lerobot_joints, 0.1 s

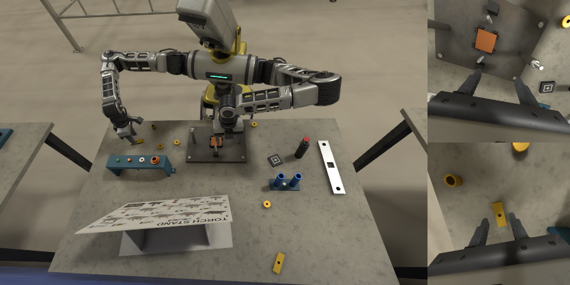R joints 117 80 -121 113 -87 85 -85, 370 -381 39, 0 0 -100, 90 43 0, 44. L joints 121 32 -108 119 -67 77 -83, 345 88 118, 0 -1 -100, -30 95 -1, 72. Torso joints 348. Base. Camera 781 183 800, -51 -19 -84, -24 97 -7
{"right_j1.pos": 117.0, "right_j2.pos": 80.2, "right_j3.pos": -120.6, "right_j4.pos": 112.7, "right_j5.pos": -87.2, "right_j6.pos": 84.8, "right_j7.pos": -84.6, "right_grip.pos": 40, "left_j1.pos": 121.2, "left_j2.pos": 32.2, "left_j3.pos": -108.3, "left_j4.pos": 119.1, "left_j5.pos": -67.1, "left_j6.pos": 76.8, "left_j7.pos": -82.7, "left_grip.pos": 65, "t1.pos": 347.9, "forward.pos": 0.0, "left.pos": 0.0, "turn_left.pos": 0.0}

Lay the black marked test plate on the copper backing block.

{"right_j1.pos": 117.0, "right_j2.pos": 80.2, "right_j3.pos": -120.7, "right_j4.pos": 112.7, "right_j5.pos": -87.2, "right_j6.pos": 84.8, "right_j7.pos": -84.5, "right_grip.pos": 40, "left_j1.pos": 121.1, "left_j2.pos": 41.7, "left_j3.pos": -112.0, "left_j4.pos": 120.0, "left_j5.pos": -70.5, "left_j6.pos": 78.6, "left_j7.pos": -86.3, "left_grip.pos": 65, "t1.pos": 348.2, "forward.pos": 0.0, "left.pos": 0.0, "turn_left.pos": 0.0}
